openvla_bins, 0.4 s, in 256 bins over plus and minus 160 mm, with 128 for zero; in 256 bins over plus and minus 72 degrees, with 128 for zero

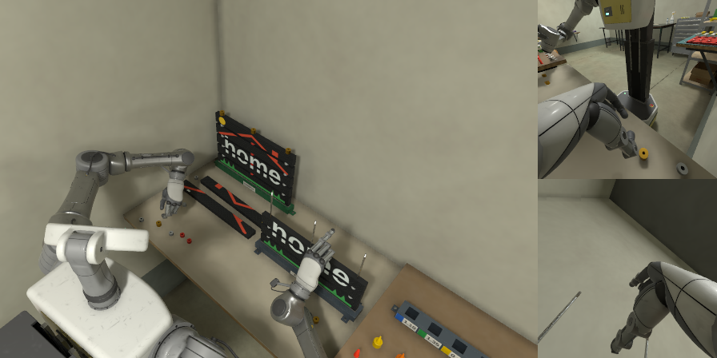R 182 202 1185, 67 -47 57, 5 -74 -67, 73, tips 9 -10 133, 16 111 135, 6 47 80, -11 43 71. L -429 135 1554, -50 74 45, -35 -64 68, 15, tips 16 -29 122, 18 -73 123, 7 -47 80, -11 -43 71. Base. Camera 1270, 4 -73 -68

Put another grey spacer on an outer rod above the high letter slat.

128 128 128 128 128 128 179 128 128 128 128 128 128 128 128 128 128 128 128 76 133 166 126 145 144 36 128 128 128 128 128 128 128 128 128 128 128 128 128 128 128
